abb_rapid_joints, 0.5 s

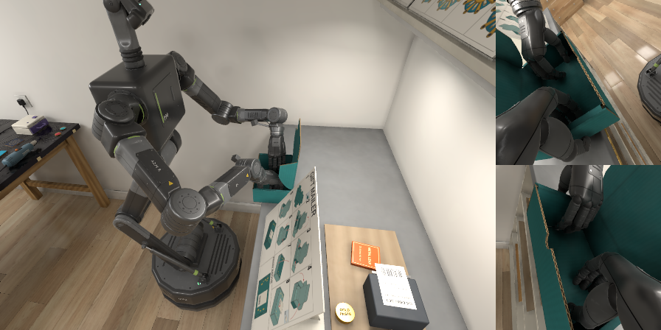R joints 58 36 -89 101 42 -44 31, 428 -42 837, 0 1 -100, 68 73 0, 29, tips 14 24 124, 21 69 125, 4 69 125, -13 69 121, -27 71 109. L joints 29 21 -27 87 59 -89 -60, 437 129 843, 0 9 -100, -4 100 9, 32, tips 15 -27 124, 21 -74 125, 4 -74 125, -13 -72 122, -27 -73 109. Torso joints 370. Base. Camera 491 -794 1606, -14 76 -64, 99 15 -4
T_ROB_R: MoveAbsJ [57.8,35.6,-88.9,101.4,42.4,-44.3,30.6], vmax, fine, tool0;
T_ROB_R: g_MoveTo 29.3;
T_ROB_R: Set_thumb [14.5,24.5,124.1];
T_ROB_R: Set_index [20.8,68.6,125.3];
T_ROB_R: Set_middle [3.7,68.8,125.1];
T_ROB_R: Set_ring [-12.7,69.4,121.2];
T_ROB_R: Set_little [-27.4,71.2,108.9];
T_ROB_L: MoveAbsJ [28.7,20.9,-26.8,87.4,58.9,-88.6,-59.9], vmax, fine, tool0;
T_ROB_L: g_MoveTo 32.2;
T_ROB_L: Set_thumb [15.0,-26.8,124.3];
T_ROB_L: Set_index [20.9,-73.9,125.4];
T_ROB_L: Set_middle [4.2,-74.2,125.2];
T_ROB_L: Set_ring [-12.9,-72.3,121.5];
T_ROB_L: Set_little [-27.5,-72.7,109.4];
Set_torso [370.1];
Set_base [0.0,0.0,0.0];

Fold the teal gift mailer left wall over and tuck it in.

T_ROB_R: MoveAbsJ [56.8,35.6,-89.2,100.6,41.3,-43.6,30.8], vmax, fine, tool0;
T_ROB_R: g_MoveTo 28.7;
T_ROB_R: Set_thumb [16.5,25.5,124.1];
T_ROB_R: Set_index [20.7,69.0,126.3];
T_ROB_R: Set_middle [3.7,69.0,125.1];
T_ROB_R: Set_ring [-12.7,69.6,121.3];
T_ROB_R: Set_little [-27.4,71.4,108.9];
T_ROB_L: MoveAbsJ [28.7,21.1,-26.6,87.4,59.0,-88.7,-60.0], vmax, fine, tool0;
T_ROB_L: g_MoveTo 0.0;
T_ROB_L: Set_thumb [19.4,-67.1,105.2];
T_ROB_L: Set_index [20.0,-52.0,119.6];
T_ROB_L: Set_middle [4.2,-62.8,121.5];
T_ROB_L: Set_ring [-12.3,-64.2,119.6];
T_ROB_L: Set_little [-27.5,-72.4,109.4];
